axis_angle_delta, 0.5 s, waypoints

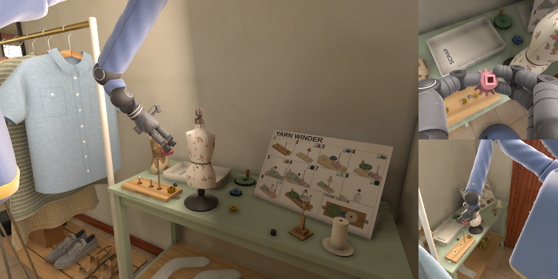R 665 34 217, 61 -15 -78, -24 -97 0, 17, tips 0 -21 158, 15 16 160, -15 20 160. Base. Camera 130 -736 469, 69 69 -24, 70 -71 -1

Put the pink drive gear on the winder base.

position: 1.2 2.8 -0.4; rotation: 0.63 -0.03 0.78 0.5; gripper: 0.3; thumb: 0.0 0.6 -0.2; index: 0.0 -0.5 -0.3; middle: 0.0 -1.1 -0.6
base: 0.0 0.0 0.0
